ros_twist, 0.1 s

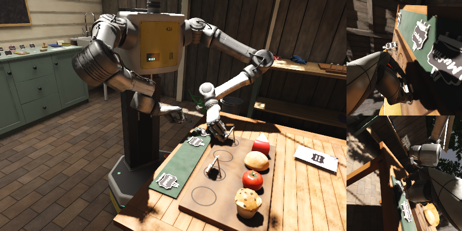R 356 -14 785, 44 33 -83, 0 93 37, 0, tips 27 85 103, 30 114 134, 5 43 70, -11 40 64. L 507 116 778, 58 34 -74, -54 84 -4, 29, tips 13 -16 134, 16 -74 135, 7 -48 67, -11 -47 60. Base. Camera 1065 -548 1286, -74 51 -44, 55 84 4

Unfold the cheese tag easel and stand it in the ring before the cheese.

right_twist: {linear: {x: 0.000, y: 0.000, z: 0.000}, angular: {x: 0.00, y: 0.00, z: 0.00}}
right_gripper: {position: 0.000}
right_thumb: {thumb_x: 0.000, thumb_y: 0.000, thumb_z: 0.000}
right_index: {index_x: 0.000, index_y: 0.000, index_z: 0.000}
right_middle: {middle_x: 0.000, middle_y: 0.000, middle_z: 0.000}
right_ring: {ring_x: 0.000, ring_y: 0.000, ring_z: 0.000}
left_twist: {linear: {x: 0.000, y: 0.000, z: 0.000}, angular: {x: 0.00, y: 0.00, z: 0.00}}
left_gripper: {position: 0.014}
left_thumb: {thumb_x: 0.000, thumb_y: 0.001, thumb_z: -0.010}
left_index: {index_x: 0.000, index_y: 0.000, index_z: 0.000}
left_middle: {middle_x: 0.000, middle_y: 0.000, middle_z: 0.000}
left_ring: {ring_x: 0.000, ring_y: 0.000, ring_z: 0.000}
cmd_vel: {linear: {x: 0.000, y: 0.000}, angular: {z: 0.00}}
